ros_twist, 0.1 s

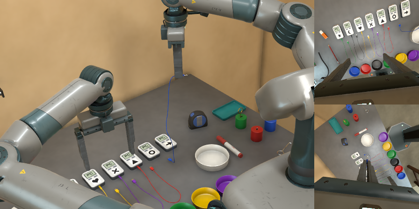R 682 -73 372, 0 0 -100, -87 50 0, 5. L 589 213 225, 0 0 -100, 0 -100 0, 128. Camera -369 465 1043, 76 -33 -55, -44 -90 -7

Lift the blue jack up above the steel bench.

right_twist: {linear: {x: -0.037, y: -0.055, z: 0.149}, angular: {x: 0.00, y: 0.00, z: -1.48}}
right_gripper: {position: 0.000}
left_twist: {linear: {x: 0.000, y: 0.000, z: 0.000}, angular: {x: 0.00, y: 0.00, z: 0.00}}
left_gripper: {position: 0.128}
